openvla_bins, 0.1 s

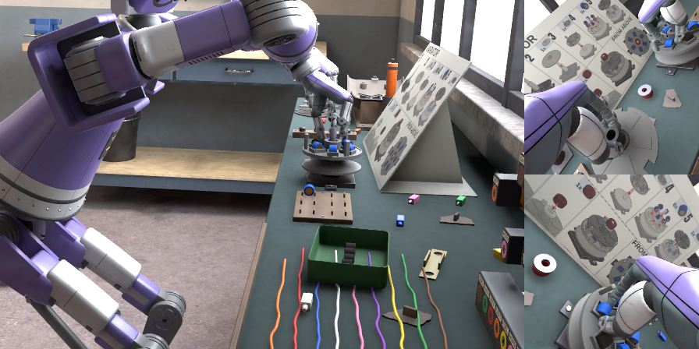R 149 -80 1377, -3 100 6, 100 3 -4, 8, tips 17 30 124, 16 60 126, 7 45 63, -11 43 56. L 139 -176 1609, -2 96 29, -83 -18 53, 16, tips 15 -30 124, 23 -61 125, 6 -61 125, -10 -43 55. Base. Camera 400, 2 -96 -29

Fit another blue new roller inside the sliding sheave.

128 128 128 128 128 128 32 128 128 128 128 128 128 128 128 128 128 128 128 128 128 128 128 128 128 3 128 128 128 128 128 128 128 128 128 128 128 128 128 128 128
